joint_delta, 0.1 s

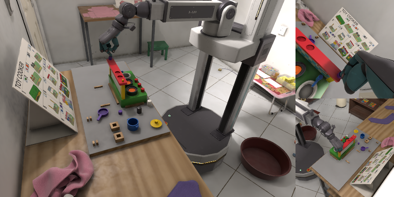R joints 16 92 49 7 -56 -12, 669 -143 1018, 0 0 -100, 99 -11 0, 0, tips 21 45 80, 20 40 115, 6 37 89, -9 31 78, -19 32 71. Torso joints 695. Base. Camera 1079 712 1473, -49 -62 -61, -81 59 4

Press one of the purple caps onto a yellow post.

R499490498497509499500t499500500i497515506m500499499r500500500l500500500 T499 B500500500
